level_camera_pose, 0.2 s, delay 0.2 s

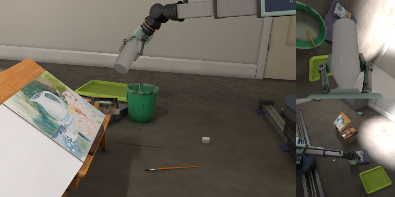R -69 323 1691, -57 82 9, -82 -56 -13, 66. Base. Camera 614, 2 30 95, 100 -7 0
R483581673443582509418444487066 B500500500

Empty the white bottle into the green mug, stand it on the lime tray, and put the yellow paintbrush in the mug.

R479581705460578548410475465056
